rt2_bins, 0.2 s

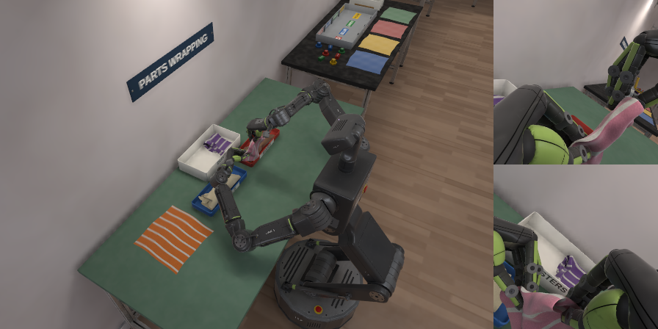R 483 -42 261, 15 -4 -99, 99 8 15, 0, tips 15 37 125, 21 52 126, 4 52 127, -13 47 122, -28 49 109. L 496 3 201, -44 -85 -30, -82 51 -25, 0, tips 15 -36 125, 21 -50 125, 4 -47 126, -13 -47 122, -28 -49 109. Base. Camera -160 1021 1407, 37 -58 -73, -85 -53 -1

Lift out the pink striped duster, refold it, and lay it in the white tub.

0 129 127 126 139 130 130 255 128 128 128 128 128 128 128 128 128 128 128 128 128 128 128 128 131 128 137 126 133 255 128 128 128 128 128 128 128 128 128 128 128 128 128 128 128 128 128 128
